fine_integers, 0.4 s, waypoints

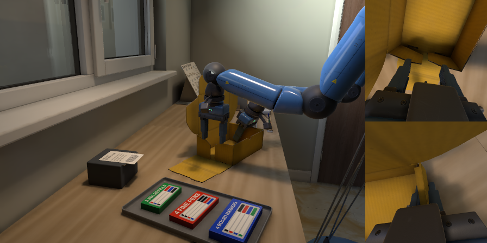R 539 -3 24, 44 -7 -90, -15 -99 0, 14. L 540 239 93, 1 -6 -100, -100 7 -1, 61. Base. Camera 140 1096 414, 51 -82 -27, -85 -53 1
53935,-316,2417,30188,-2349,7063,1373,54024,23927,9317,21157,-22701,778,6060,0,0,0

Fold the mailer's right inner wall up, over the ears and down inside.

54140,-296,1765,29971,-2307,7456,957,54380,30355,11204,27499,-14579,340,3160,6,-18,-6
